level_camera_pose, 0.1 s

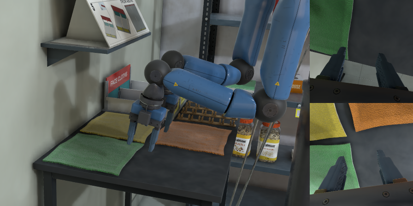R 35 485 1323, -16 99 5, 95 17 -27, 58. L -14 485 1156, -16 99 4, 95 17 -27, 58. Base. Camera 1395, 2 30 96, 100 -6 0
R509621581484599505595517473058 L496621539484599504595517473058 B500500500

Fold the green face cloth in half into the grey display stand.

R498624583484599505595516473058 L486624541484599504595516472058
